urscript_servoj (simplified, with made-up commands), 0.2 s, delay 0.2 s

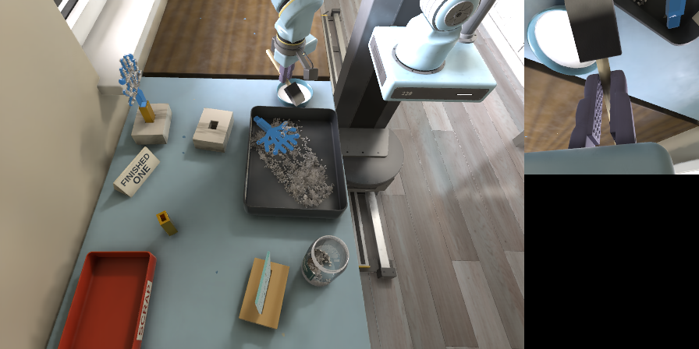R joints 84 35 31 105 -44 55 86, 282 -445 121, -5 -4 -100, 68 -74 0, 9. Torso joints 485. Base. Camera 865 -498 614, -51 0 -86, -2 100 1
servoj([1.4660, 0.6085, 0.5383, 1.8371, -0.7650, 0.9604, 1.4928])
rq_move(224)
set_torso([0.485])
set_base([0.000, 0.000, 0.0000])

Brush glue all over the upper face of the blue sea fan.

servoj([1.3012, 0.7329, 0.5383, 1.6566, -0.8291, 1.0539, 1.5212])
rq_move(255)
